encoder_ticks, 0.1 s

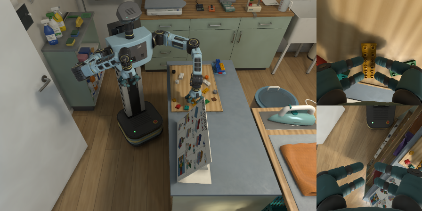R joints 110 47 -79 105 112 -111 -27, 415 -179 1145, 0 0 -100, 0 100 0, 19, tips 19 -18 109, 19 17 109, -19 17 109, -19 -17 109. L joints 89 39 -102 75 -87 79 111, 560 238 881, -1 0 -100, 25 97 0, 19, tips 19 18 109, 19 -18 109, -19 -18 109, -19 18 109. Torso joints 684. Base. Camera 1356 -494 2037, -59 32 -75, 50 86 -3
3305,2585,1150,3244,3317,788,1745,19,19,-18,109,19,17,109,-19,17,109,-19,-17,109,3065,2497,893,2904,1054,2941,3313,19,19,18,109,19,-18,109,-19,-18,109,-19,18,109,684,0,0,2048

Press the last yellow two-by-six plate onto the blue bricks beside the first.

3305,2585,1150,3245,3317,788,1745,19,19,-18,109,19,17,109,-19,17,109,-19,-18,109,3052,2492,891,2893,1051,2925,3312,19,19,18,109,19,-18,109,-19,-18,109,-19,18,109,684,0,0,2048
